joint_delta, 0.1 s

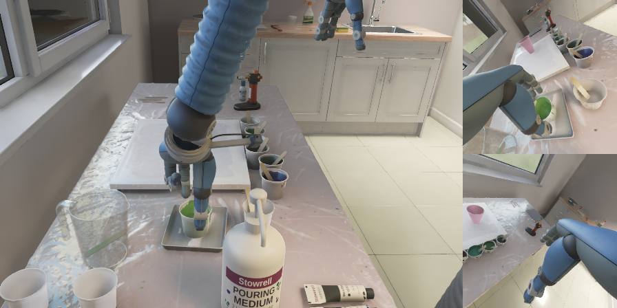R joints 121 -2 55 84 86 55 -90, 736 130 391, 0 0 -100, 100 0 0, 154, tips 26 -17 196, 37 167 199, 7 168 200, -22 168 194. L joints 130 61 -24 88 66 -29 -141, 484 757 85, 1 0 -100, -97 26 -1, 102, tips 27 -11 198, 42 -139 200, 11 -139 200, -18 -65 106. Torso joints 371. Camera -201 1051 595, 78 -44 -45, -48 -88 3

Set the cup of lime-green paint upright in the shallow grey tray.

R500500500501499500502500 L575444418536494474540501t500500500i500500500m500499500r500500500
